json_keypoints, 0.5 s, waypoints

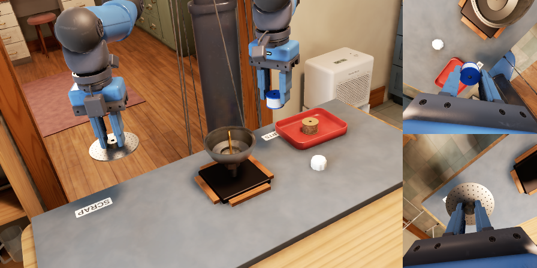R 633 -250 174, 0 0 -100, 0 100 0, 23. L 517 99 167, -1 1 -100, -63 -78 0, 39. Base. Camera 1269 -39 561, -85 -4 -53, 3 99 -13
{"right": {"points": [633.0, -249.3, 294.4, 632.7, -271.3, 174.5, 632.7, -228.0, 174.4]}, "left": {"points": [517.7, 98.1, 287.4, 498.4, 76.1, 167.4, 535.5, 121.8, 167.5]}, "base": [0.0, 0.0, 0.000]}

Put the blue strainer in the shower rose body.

{"right": {"points": [632.8, -249.4, 294.9, 632.6, -268.4, 174.9, 632.6, -230.9, 174.8]}, "left": {"points": [611.4, -13.9, 304.3, 593.7, -35.1, 184.3, 628.7, 8.0, 184.4]}}
